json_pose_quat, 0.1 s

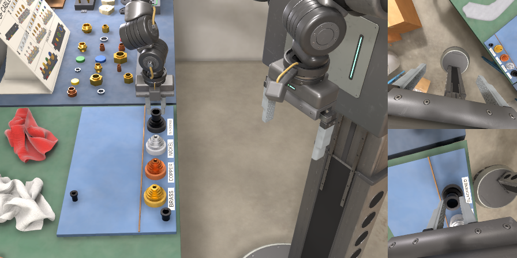R 260 -466 84, -5 -8 -100, -83 55 0, 31. L 362 136 465, 0 0 -100, 0 -100 0, 110. Camera 895 547 1020, -47 -60 -65, -80 60 2
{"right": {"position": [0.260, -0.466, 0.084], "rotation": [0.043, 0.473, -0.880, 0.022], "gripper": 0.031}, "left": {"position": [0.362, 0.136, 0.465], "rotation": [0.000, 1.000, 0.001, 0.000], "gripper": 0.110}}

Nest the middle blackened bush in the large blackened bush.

{"right": {"position": [0.260, -0.466, 0.083], "gripper": 0.023}, "left": {"position": [0.363, 0.136, 0.465], "rotation": [0.000, 1.000, 0.002, 0.000]}}
